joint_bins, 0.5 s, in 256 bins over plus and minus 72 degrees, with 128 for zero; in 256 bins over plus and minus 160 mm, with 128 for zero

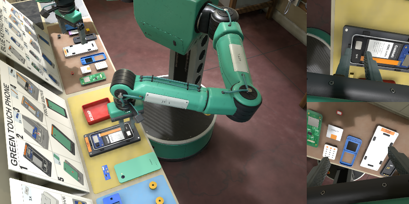R joints 84 53 -57 125 -76 115 -106, 437 -245 946, 0 0 -100, 0 -100 0, 110. L joints 87 40 -78 98 89 -100 116, 605 195 855, 1 0 -100, 85 -52 0, 25. Torso joints 454. Base. Camera 1032 636 1680, -52 -40 -75, -61 79 1

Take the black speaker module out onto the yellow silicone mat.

128 128 128 128 128 128 128 255 126 128 127 128 127 129 130 57 128 128 128 128
